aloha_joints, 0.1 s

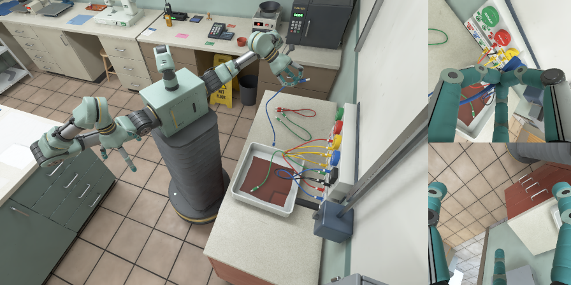R joints 163 69 -107 123 -110 162 116, 218 -344 441, 0 0 -100, 57 82 0, 142, tips 0 -82 147, 71 41 147, -71 41 147. L joints 140 68 -91 126 135 -140 -52, 422 405 481, 68 35 -64, 58 28 77, 1, tips 0 9 130, 8 -2 134, -8 -1 134. Torso joints 433. Base. Camera 852 -349 1132, -51 33 -79, 63 77 -8
[2.449, 1.183, -1.585, 2.206, 2.358, -2.437, -0.909, 0.01, 0.000, 0.009, 0.130, 0.008, -0.002, 0.134, -0.008, -0.001, 0.134, 2.852, 1.203, -1.862, 2.139, -1.915, 2.832, 2.021, 1.00, 0.000, -0.082, 0.147, 0.071, 0.041, 0.147, -0.071, 0.041, 0.147, 0.433, 0.000, 0.000, 0.000]

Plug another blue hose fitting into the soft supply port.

[2.449, 1.183, -1.585, 2.206, 2.359, -2.437, -0.910, 0.00, 0.000, 0.005, 0.127, -0.006, 0.003, 0.123, 0.008, 0.005, 0.122, 2.852, 1.203, -1.862, 2.139, -1.915, 2.832, 2.021, 1.00, 0.000, -0.082, 0.147, 0.071, 0.041, 0.147, -0.071, 0.041, 0.147, 0.433, 0.000, 0.000, 0.000]
